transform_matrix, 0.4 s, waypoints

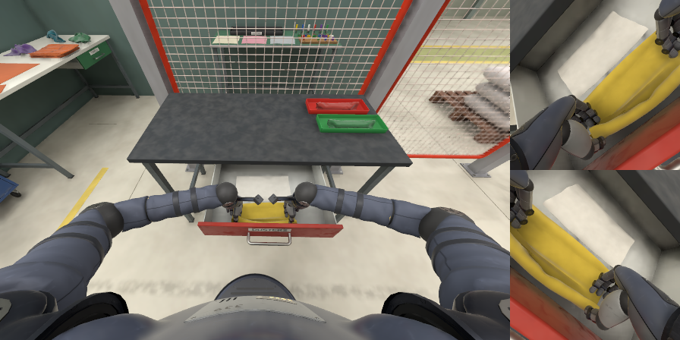R 406 -143 749, -41 -3 -91, 91 8 -42, 26, tips 15 27 124, 22 67 126, 4 70 126, -14 70 123, -28 78 110. L 406 75 749, -41 4 -91, -91 8 41, 27, tips 15 -26 124, 22 -68 126, 3 -68 126, -14 -68 122, -29 -71 110. Base. Head 0 52. Camera 125 0 1430, 62 0 -79, 0 -100 0
right matrix: -0.085 0.906 -0.415 0.406 0.996 0.078 -0.034 -0.143 0.001 -0.416 -0.909 0.749; gripper: 0.026; thumb: 0.015 0.027 0.124; index: 0.022 0.067 0.126; middle: 0.004 0.070 0.126; ring: -0.014 0.070 0.123; little: -0.028 0.078 0.110
left matrix: -0.095 -0.907 -0.410 0.406 -0.995 0.085 0.044 0.075 -0.005 0.412 -0.911 0.749; gripper: 0.027; thumb: 0.015 -0.026 0.124; index: 0.022 -0.068 0.126; middle: 0.003 -0.068 0.126; ring: -0.014 -0.068 0.122; little: -0.029 -0.071 0.110
base: 0.000 0.000 0.000
head: 0.001 0.906

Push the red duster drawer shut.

right matrix: -0.084 0.912 -0.401 0.409 0.996 0.078 -0.033 -0.144 0.001 -0.402 -0.916 0.753; gripper: 0.041; thumb: 0.015 0.018 0.124; index: 0.021 0.075 0.125; middle: 0.004 0.075 0.125; ring: -0.013 0.074 0.122; little: -0.028 0.077 0.109
left matrix: -0.095 -0.913 -0.396 0.410 -0.996 0.086 0.039 0.075 -0.001 0.398 -0.917 0.754; gripper: 0.041; thumb: 0.015 -0.018 0.124; index: 0.021 -0.074 0.125; middle: 0.004 -0.075 0.125; ring: -0.013 -0.075 0.122; little: -0.028 -0.076 0.109
